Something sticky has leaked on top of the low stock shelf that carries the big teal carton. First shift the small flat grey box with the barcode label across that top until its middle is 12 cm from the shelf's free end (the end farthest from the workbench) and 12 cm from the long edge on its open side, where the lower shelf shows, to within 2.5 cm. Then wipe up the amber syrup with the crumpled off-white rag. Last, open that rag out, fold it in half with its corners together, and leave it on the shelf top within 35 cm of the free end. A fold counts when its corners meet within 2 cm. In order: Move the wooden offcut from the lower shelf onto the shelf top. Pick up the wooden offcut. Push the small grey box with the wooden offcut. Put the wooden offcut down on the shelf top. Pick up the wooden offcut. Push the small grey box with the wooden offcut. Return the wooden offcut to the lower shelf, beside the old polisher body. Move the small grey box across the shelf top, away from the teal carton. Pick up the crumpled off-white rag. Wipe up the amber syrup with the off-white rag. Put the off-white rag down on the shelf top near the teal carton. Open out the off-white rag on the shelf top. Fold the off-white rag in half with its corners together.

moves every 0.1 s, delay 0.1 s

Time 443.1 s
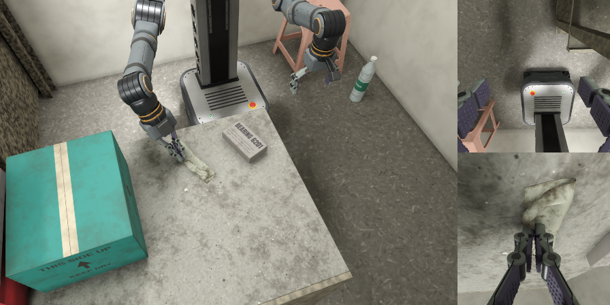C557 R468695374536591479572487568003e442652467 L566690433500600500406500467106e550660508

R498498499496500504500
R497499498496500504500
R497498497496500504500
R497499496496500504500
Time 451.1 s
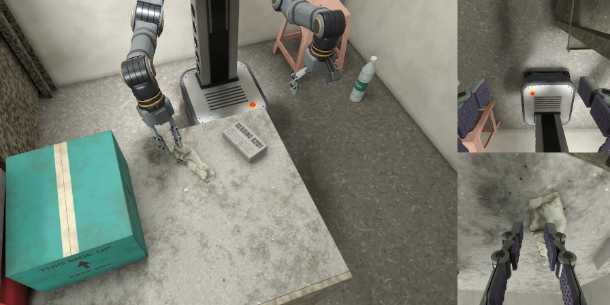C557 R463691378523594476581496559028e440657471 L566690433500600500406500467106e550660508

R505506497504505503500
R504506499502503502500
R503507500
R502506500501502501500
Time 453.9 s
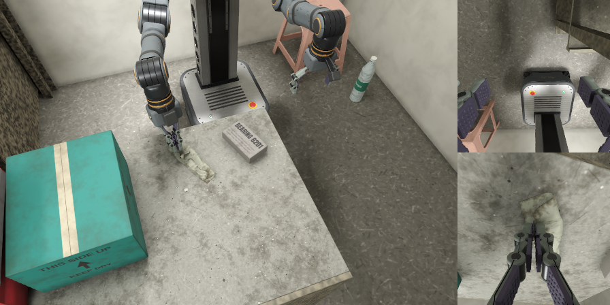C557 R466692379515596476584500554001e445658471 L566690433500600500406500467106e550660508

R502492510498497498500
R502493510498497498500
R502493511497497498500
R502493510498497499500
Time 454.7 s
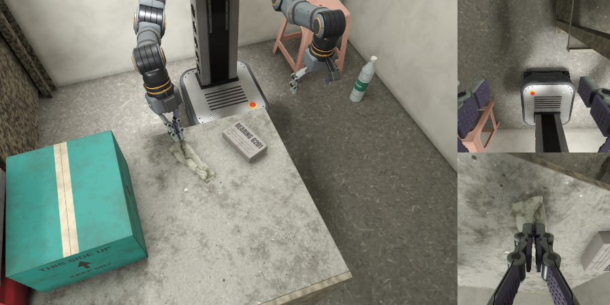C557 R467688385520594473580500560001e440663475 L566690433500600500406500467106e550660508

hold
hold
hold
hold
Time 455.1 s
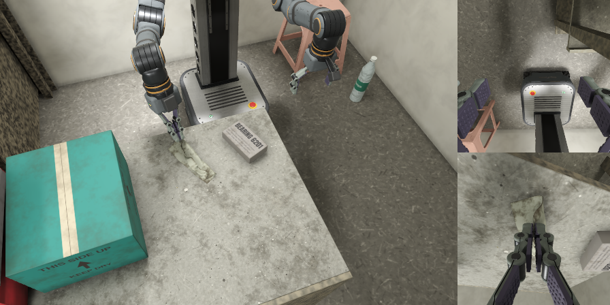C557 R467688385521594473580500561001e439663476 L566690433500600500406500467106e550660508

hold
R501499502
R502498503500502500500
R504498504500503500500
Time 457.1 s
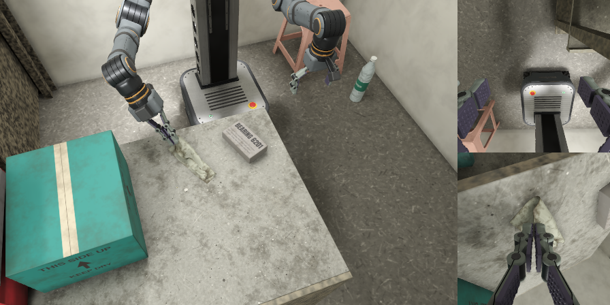C557 R462691384549583472587455519001e426662479 L566690433500600500406500467106e550660508

R495506499502507489500
R496504500501506491500
R498502501
hold
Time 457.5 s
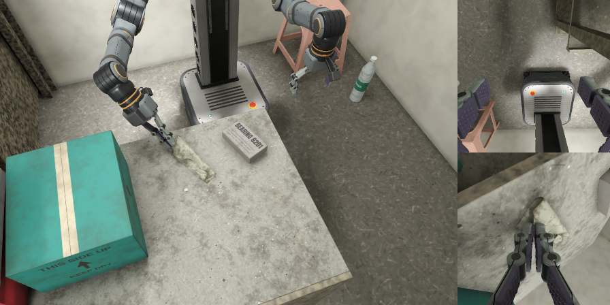C557 R460694384557576470582443511001e422663481 L566690433500600500406500467106e550660508

hold
hold
hold
hold
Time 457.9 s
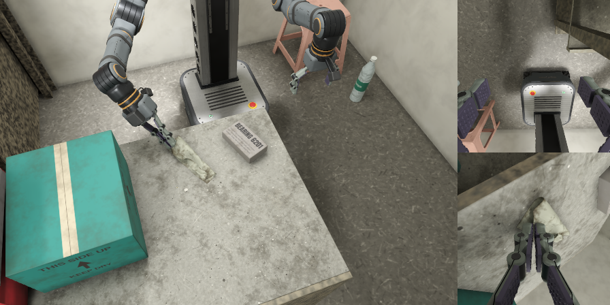C557 R460694384557576469581443510001e421663482 L566690433500600500406500467106e550660508

hold
R502497502500500500520
R504496502500500500522
R506495502
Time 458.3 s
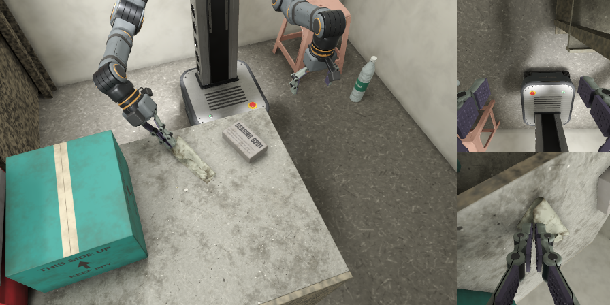C557 R460694384557576469581443510005e421663482 L566690433500600500406500467106e550660508

R506495502
R505496502
hold
hold
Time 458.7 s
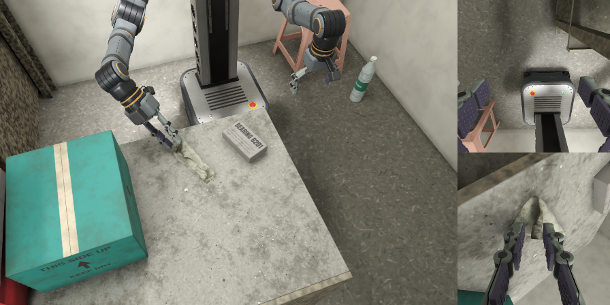C557 R462693384557576469581443510024e422663481 L566690433500600500406500467106e550660508

hold
R499497502
R498495502
R496492503
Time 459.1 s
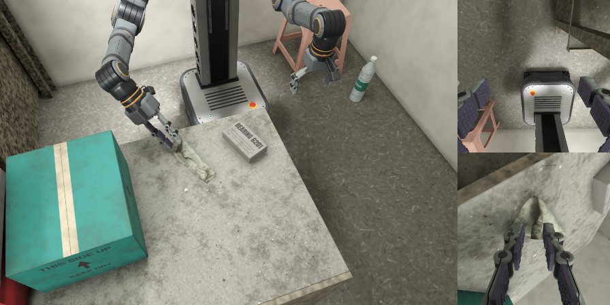C557 R462692384557576469581443510024e422663482 L566690433500600500406500467106e550660508

R496491504500500501503
R496491503500500504500
R498492501500499509504
R501492498500499515500
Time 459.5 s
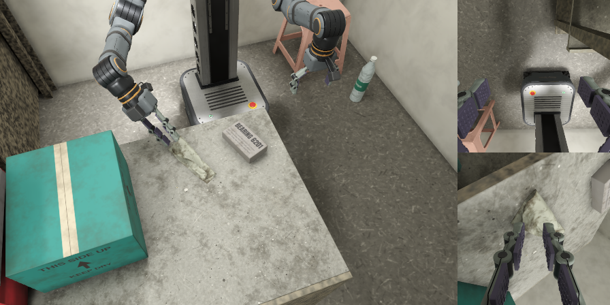C557 R460690385555577469583445510026e420663482 L566690433500600500406500467106e550660508

R503492496500499519500
R505492495500499522500
R504492495501499522500
R504492496501499520500
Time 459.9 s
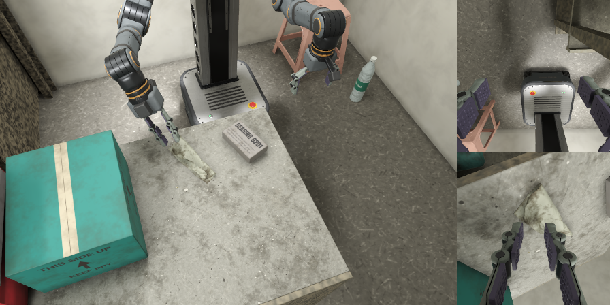C557 R461688383537588470593465512028e427662478 L566690433500600500406500467106e550660508

R503493497501499516503
R502495499500499510500
hold
hold
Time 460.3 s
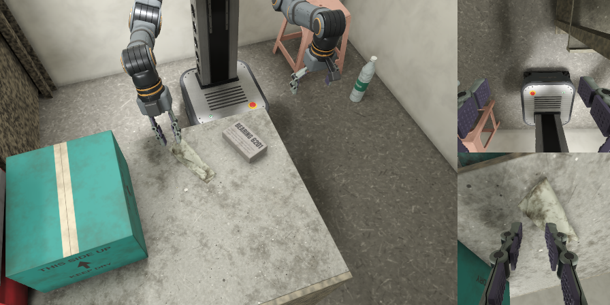C557 R462686381521593471598482513031e437660474 L566690433500600500406500467106e550660508

hold
hold
hold
hold
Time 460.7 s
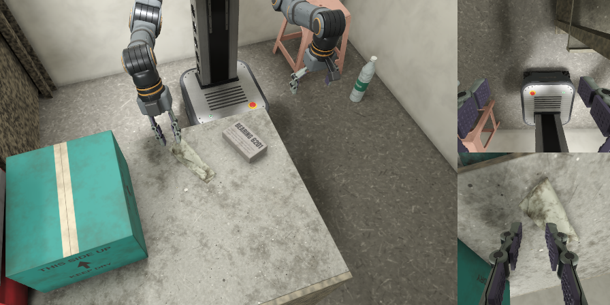C557 R462686381521593471598482513031e437660474 L566690433500600500406500467106e550660508

R500502502502502503497
R499505502503503505494
R499508502505505508500
R498510502506506509496
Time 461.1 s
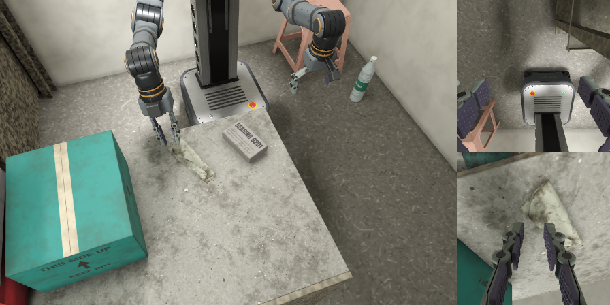C557 R462688382517595473598486510025e439660473 L566690433500600500406500467106e550660508

R499510502506507508500
R499510502506506507500
R500508502504504505500
R500507502
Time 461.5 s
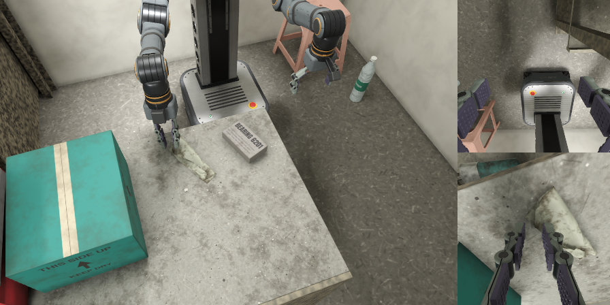C557 R461692382506598480600495502022e444659471 L566690433500600500406500467106e550660508

R500507502501501502500
R500506502501502502500
R501505501502502502500
R501504501
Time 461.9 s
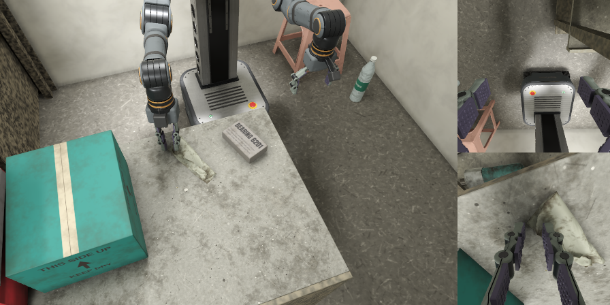C557 R461695382502598482600498499022e446658471 L566690433500600500406500467106e550660508

hold
hold
hold
hold
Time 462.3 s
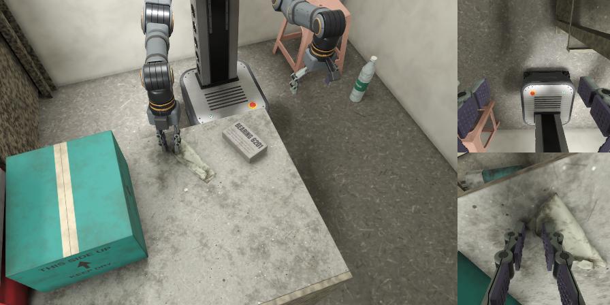C557 R461696382501598483600498499022e447658470 L566690433500600500406500467106e550660508

hold
R501499501500500501494
R503498500500500502477
R506498499
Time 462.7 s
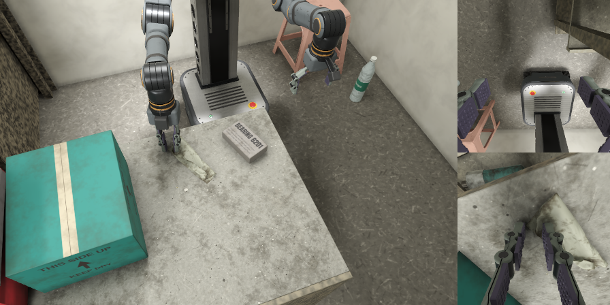C557 R461696382501598483600499499021e447658470 L566690433500600500406500467106e550660508

R508498499
R507498500
hold
hold
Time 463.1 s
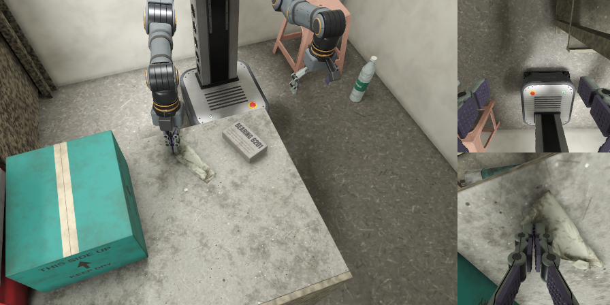C557 R463696381500599483600500499000e449657470 L566690433500600500406500467106e550660508

hold
hold
hold
hold
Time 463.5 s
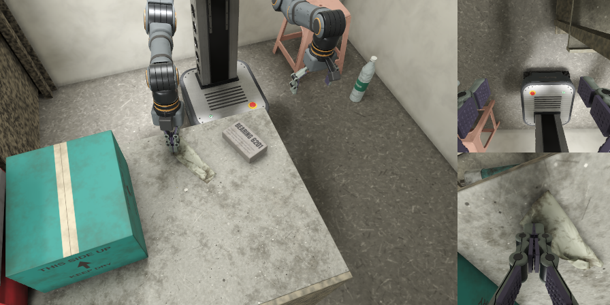C557 R463696381500598483600500499000e450657470 L566690433500600500406500467106e550660508

hold
R500497502
R500495501
R500492501
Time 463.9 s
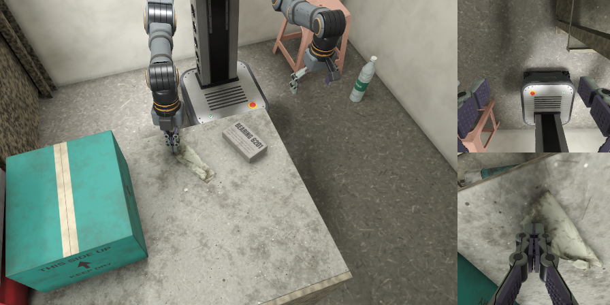C557 R463695381500598483600500499000e450657470 L566690433500600500406500467106e550660508

R500489501500500500524
R500489502
R499489502499500500534
R499490502
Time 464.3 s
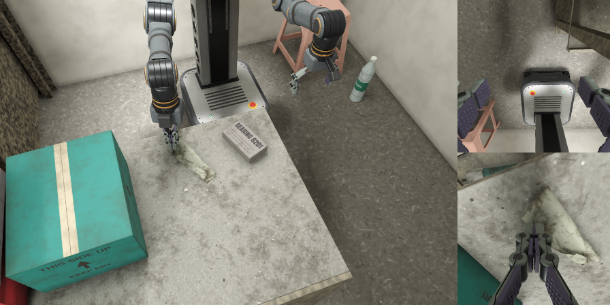C557 R463692381500599483600500499001e450656469 L566690433500600500406500467106e550660508

R499491502
hold
hold
hold
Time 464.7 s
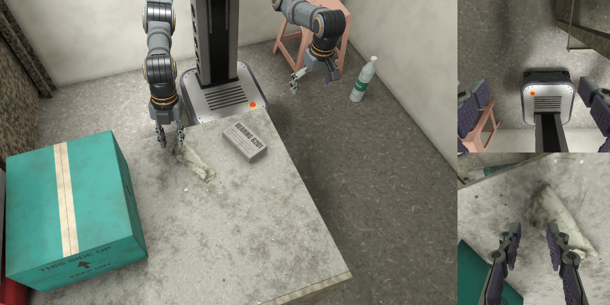C557 R463690381500598482600500499034e449656469 L566690433500600500406500467106e550660508

R498500502502500503500
R495501502503500505500
R492503503505500508500
R491504503505501509500
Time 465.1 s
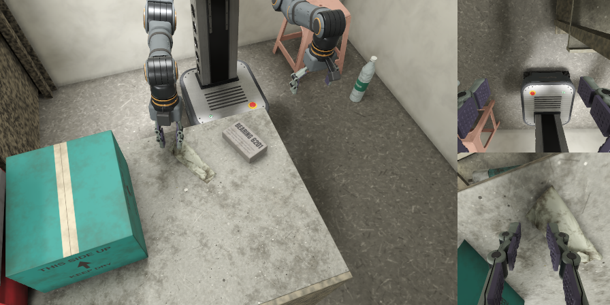C557 R462691381496599484600504499034e450655468 L566690433500600500406500467106e550660508

R492505503505501508500
R494505503503500505500
R497505502
R498505502
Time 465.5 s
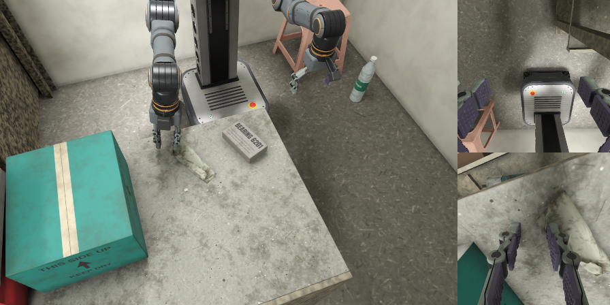C557 R459693382488599490599512499034e452652467 L566690433500600500406500467106e550660508

R500504502
R500504502
hold
hold
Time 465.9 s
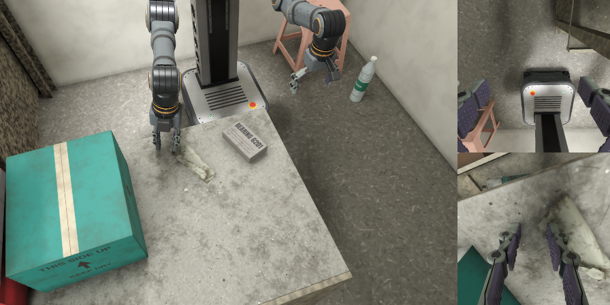C557 R458695382488599490599512499034e452652467 L566690433500600500406500467106e550660508

hold
hold
hold
R501500501500501500500
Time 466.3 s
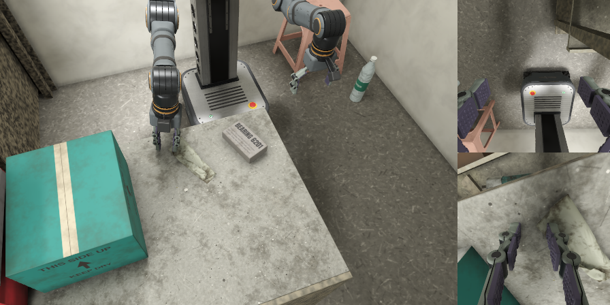C557 R458695382488599490599512499034e452653467 L566690433500600500406500467106e550660508

hold
R501500502
R500500502
hold
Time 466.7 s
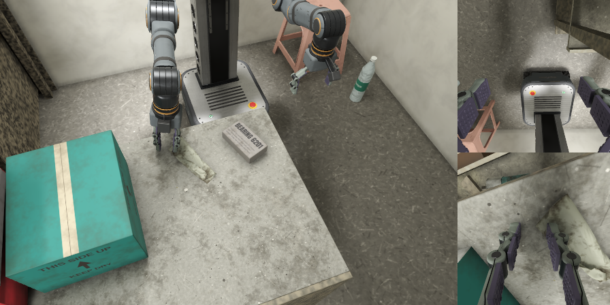C557 R459696382488599490599512498034e452652467 L566690433500600500406500467106e550660508

hold
hold
R499500502
R498500502
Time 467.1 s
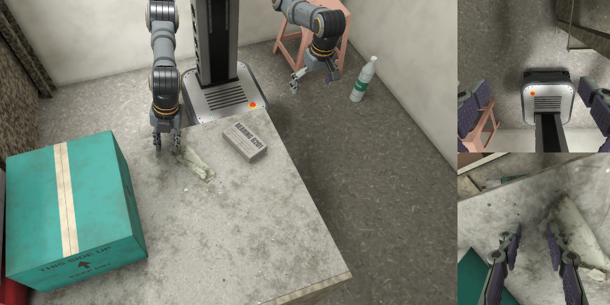C557 R459696382488599490599512498034e452652467 L566690433500600500406500467106e550660508

R497500502
R496500502500500501497
R496500502
R496500502
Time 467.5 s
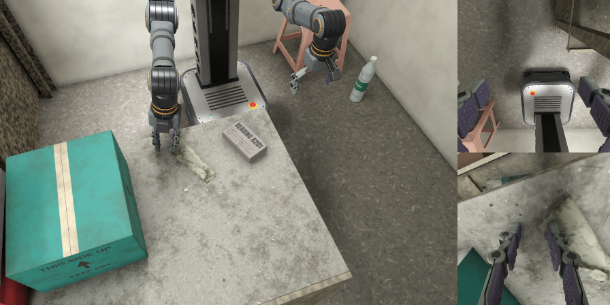C557 R458696382488599490599512498034e452653467 L566690433500600500406500467106e550660508

R496500502
R495500502500500500500
R495500502
R495500502
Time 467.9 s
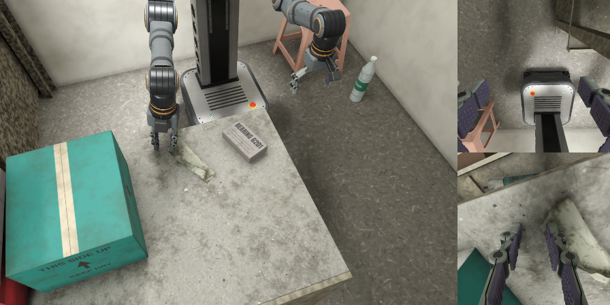C557 R456696382488599490599512498031e451653467 L566690433500600500406500467106e550660508

hold
hold
hold
hold
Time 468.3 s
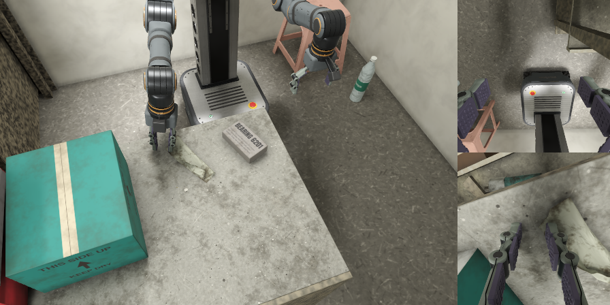C557 R456696382488599490599512498031e450653467 L566690433500600500406500467106e550660508

hold
hold
R498499501
R497499500
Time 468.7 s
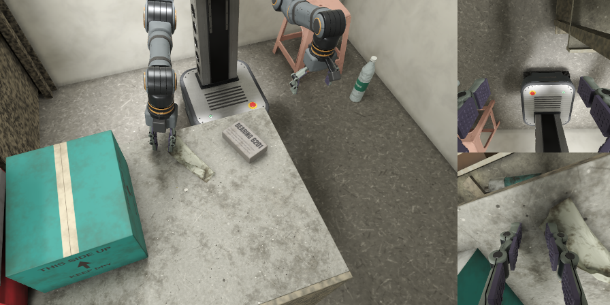C557 R456696382488599490599512498031e450653467 L566690433500600500406500467106e550660508

R496499500
R497499499
R497499499
R497499499
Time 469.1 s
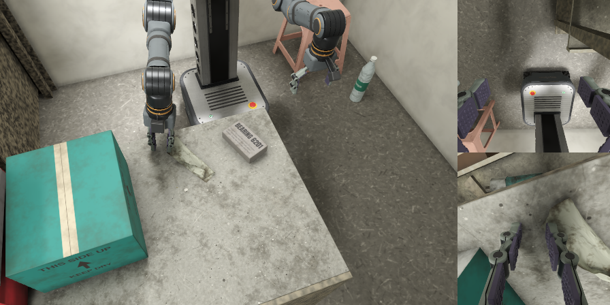C557 R454696381488599490599512498031e450653467 L566690433500600500406500467106e550660508

R497499500
R497499500
hold
hold
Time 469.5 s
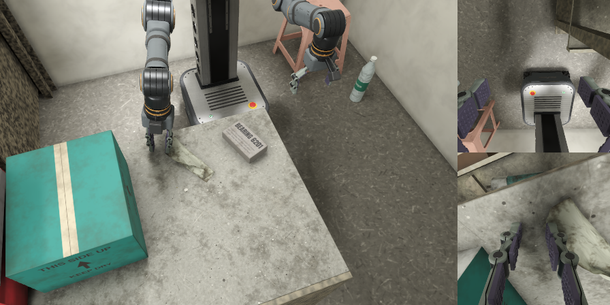C557 R453696381488599490599512498031e449652467 L566690433500600500406500467106e550660508

hold
hold
hold
hold
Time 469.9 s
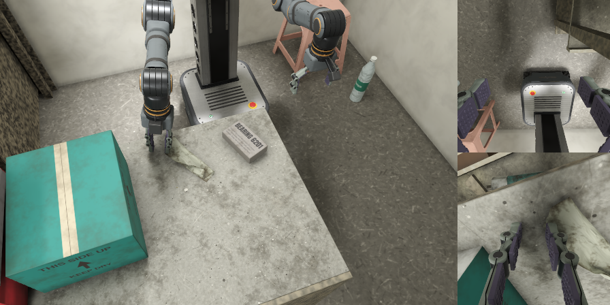C557 R453696381488599490599512498031e449652467 L566690433500600500406500467106e550660508

hold
R499499501
R498499501
R497499500
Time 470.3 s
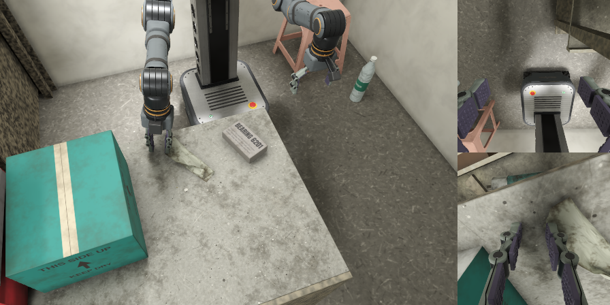C557 R453696381488599490599512498031e449652467 L566690433500600500406500467106e550660508

R496499500
R496499500
R496499501
R496499501
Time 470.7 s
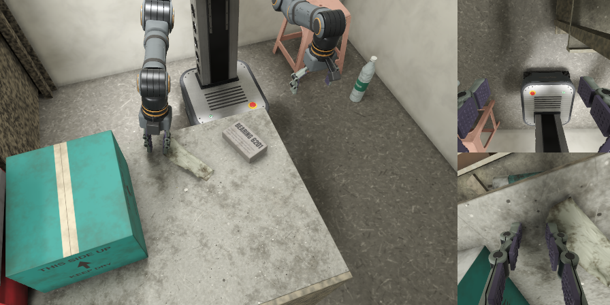C557 R452696380488599490599512498031e449651466 L566690433500600500406500467106e550660508

R496499501
hold
hold
R500497501
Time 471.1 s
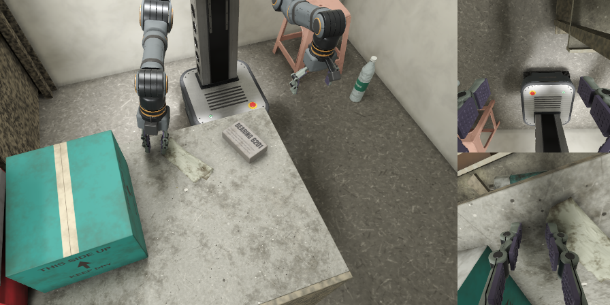C557 R451696380488599490599512498031e448651466 L566690433500600500406500467106e550660508

R500494501
R500490502
R501488502500499500503
R504489502499498499500
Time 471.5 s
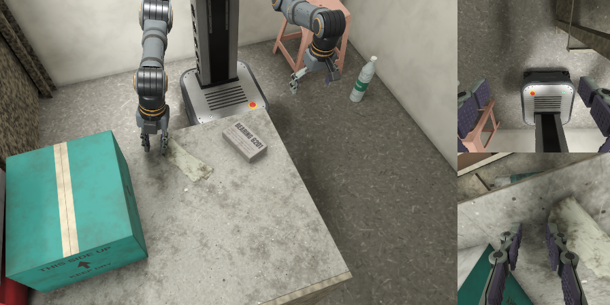C557 R451694380488599490599512498031e448650466 L566690433500600500406500467106e550660508

R507491501497496497507
R510491500495494496500
R513491500494492494504
R514490499493491494500
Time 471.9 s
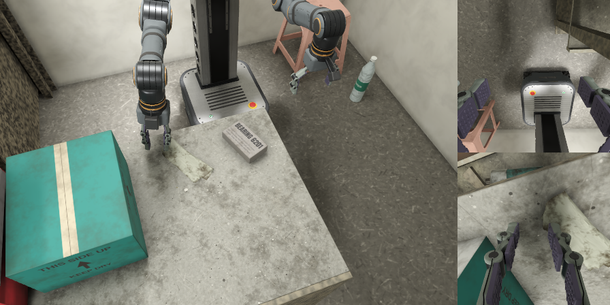C557 R453691380492599486600509503039e447652467 L566690433500600500406500467106e550660508

R515490499493490493500
R513491500494491494500
R510492500495493495500
R506495501
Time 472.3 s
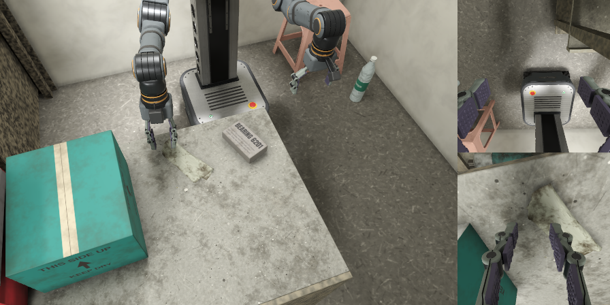C557 R458688379502597478599502514041e445655469 L566690433500600500406500467106e550660508

R503497501499498499503
hold
R501499501500500500500
hold
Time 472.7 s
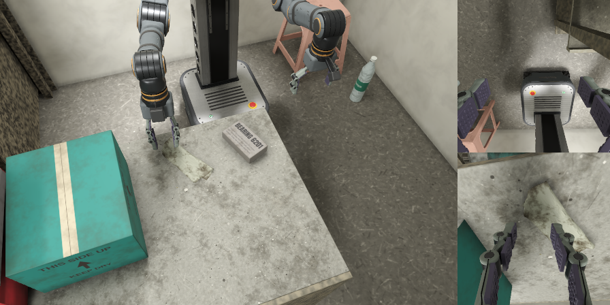C557 R459687379504597476599500517044e445656470 L566690433500600500406500467106e550660508

hold
hold
R502499497498497499500
R505499492495493498495
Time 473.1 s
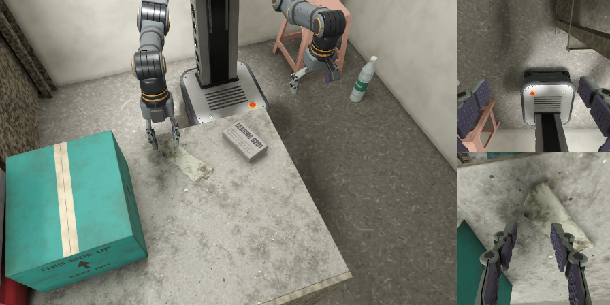C557 R459687379504597476599500516045e445656470 L566690433500600500406500467106e550660508

R508499486492488497500
R510498482490485497493
R511499480488484496500
R512499479488484496500
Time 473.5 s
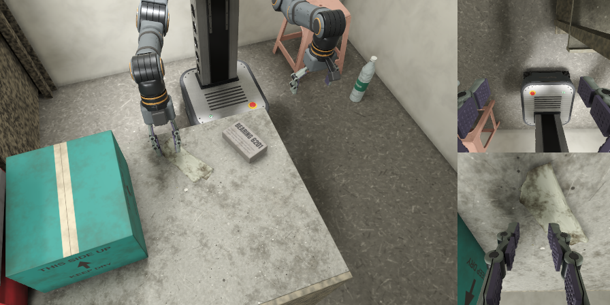C557 R462687373511594468595499531038e444656469 L566690433500600500406500467106e550660508

R514500481488484496500
R515500481489485496496
R518501483490488495500
R519503483490490495500
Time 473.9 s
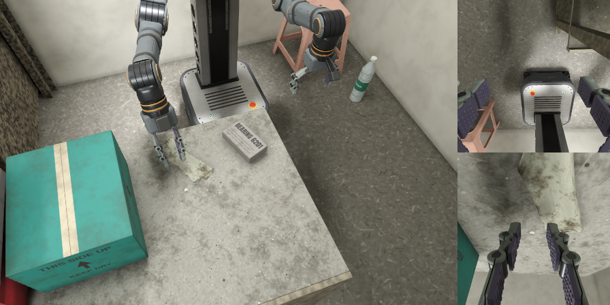C557 R466688366523588459588500548033e444655469 L566690433500600500406500467106e550660508

R521503484491492494500
R521504485491492495496
R520503488492494495500
R516503491494495496500
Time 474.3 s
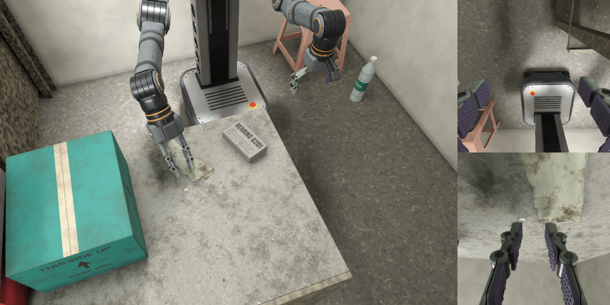C557 R473690360533582453582500557029e446653467 L566690433500600500406500467106e550660508

R510500495496497497500
hold
hold
hold
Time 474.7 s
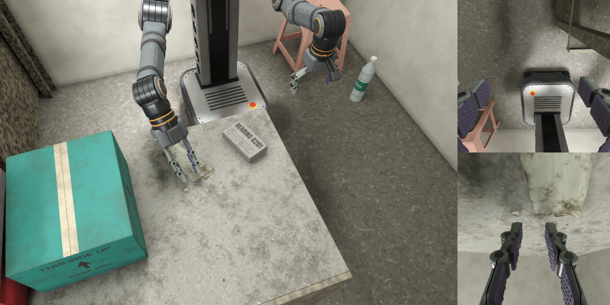C557 R477690357537579451580500560029e447651466 L566690433500600500406500467106e550660508

R502501502500500500495
R503504502500500500487
R505507502
R505508502
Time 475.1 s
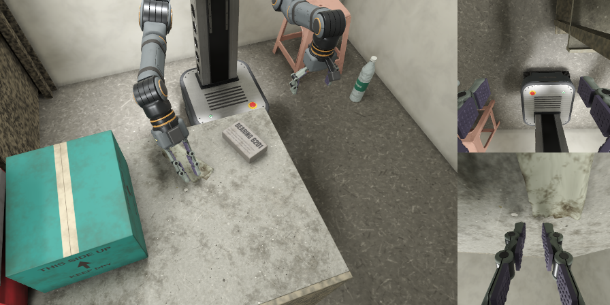C557 R477692357537579451580500560017e447652466 L566690433500600500406500467106e550660508

R504508503
R502507503
R501505502
R500504502
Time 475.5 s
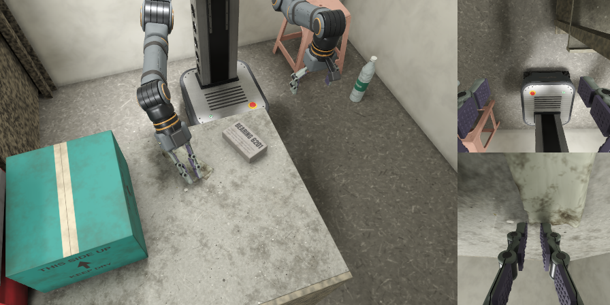C557 R478695358537579451580500560016e448652467 L566690433500600500406500467106e550660508

hold
hold
hold
hold
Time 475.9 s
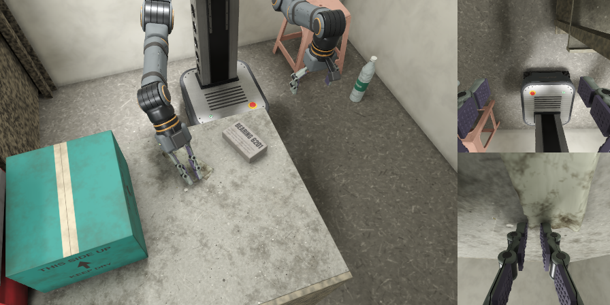C557 R478696358538579451580500560016e448652467 L566690433500600500406500467106e550660508

hold
hold
hold
hold
